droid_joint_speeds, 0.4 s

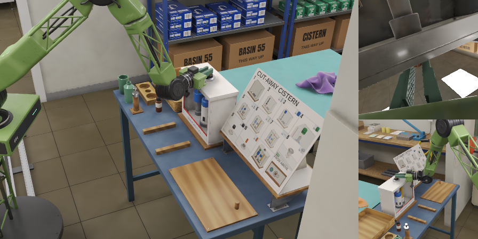R joints -4 45 113 130 74 17, 949 238 1078, 63 78 -1, -78 63 0, 15. Torso joints 648. Base. Camera 961 -1389 1908, -7 83 -56, 100 9 0

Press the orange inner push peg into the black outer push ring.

[0.00, 0.02, 0.00, 0.00, 0.00, -0.02, 1.00, 0.000, 0.000, 0.000, 0.000]
